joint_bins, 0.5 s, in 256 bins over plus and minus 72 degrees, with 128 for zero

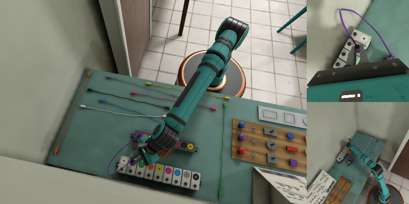R joints -2 21 81 -27 44 -138, 991 -36 137, 58 -29 -76, -45 -89 0, 12. Camera 1043 87 1002, -35 -23 -91, -59 81 2

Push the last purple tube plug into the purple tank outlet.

128 129 129 125 126 131 0
